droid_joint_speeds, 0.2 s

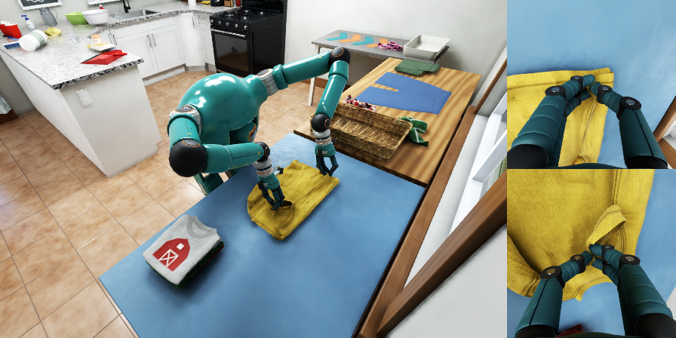R joints 125 63 -106 134 66 -67 104, 436 -131 820, 34 0 -94, 94 0 34, 0, tips 0 -6 145, 12 5 147, -12 6 147. L joints 135 66 -122 124 -110 52 93, 496 171 817, 34 0 -94, 94 0 34, 0, tips 0 6 146, 12 -3 148, -12 -5 148. Torso joints 386. Base. Camera 822 -640 1574, -52 54 -66, 73 68 -3

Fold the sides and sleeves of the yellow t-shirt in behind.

[-0.04, 0.00, -0.02, 0.04, -0.07, -0.01, 0.05, 1.00, 0.000, 0.000, 0.000, 0.000, 0.000, 0.000, 0.000, 0.000, 0.000, -0.02, 0.01, 0.00, 0.05, -0.01, 0.02, 0.02, 1.00, 0.000, 0.000, 0.000, 0.000, 0.000, 0.000, 0.000, 0.000, 0.000, 0.000, 0.000, 0.000, 0.00]
